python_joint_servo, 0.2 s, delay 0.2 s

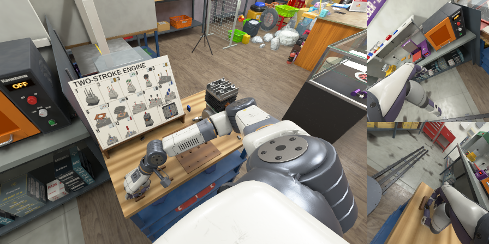R joints 46 48 -86 105 70 -35 -27, 406 -97 0, 0 2 -100, 20 98 2, 4, tips 18 33 106, 19 60 108, 7 43 66, -10 40 59, -21 40 53. L joints -7 88 55 110 93 -100 19, 395 467 514, 0 0 -100, -100 0 0, 96, tips 15 12 123, 21 -106 124, 4 -106 125, -13 -107 122, -28 -104 102. Torso joints 774. Base. Head -44 47. Camera 108 -55 685, 49 -48 -73, -70 -72 0
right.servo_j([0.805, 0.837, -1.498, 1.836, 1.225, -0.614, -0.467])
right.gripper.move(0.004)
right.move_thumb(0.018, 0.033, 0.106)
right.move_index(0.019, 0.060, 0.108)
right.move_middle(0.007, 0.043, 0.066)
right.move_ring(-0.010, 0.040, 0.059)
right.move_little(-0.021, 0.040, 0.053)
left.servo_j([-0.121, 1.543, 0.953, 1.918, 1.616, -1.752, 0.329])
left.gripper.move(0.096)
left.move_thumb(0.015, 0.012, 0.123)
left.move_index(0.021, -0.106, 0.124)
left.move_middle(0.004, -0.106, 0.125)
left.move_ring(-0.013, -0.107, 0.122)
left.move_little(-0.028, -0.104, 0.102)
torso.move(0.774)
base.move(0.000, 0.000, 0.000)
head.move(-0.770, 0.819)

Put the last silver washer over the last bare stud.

right.servo_j([0.838, 0.978, -1.469, 1.916, 1.347, -0.632, -0.553])
right.gripper.move(0.000)
right.move_thumb(0.018, 0.035, 0.104)
right.move_index(0.019, 0.055, 0.106)
right.move_middle(0.007, 0.045, 0.064)
right.move_ring(-0.010, 0.042, 0.058)
right.move_little(-0.021, 0.041, 0.053)
left.servo_j([-0.121, 1.543, 0.953, 1.919, 1.616, -1.753, 0.330])
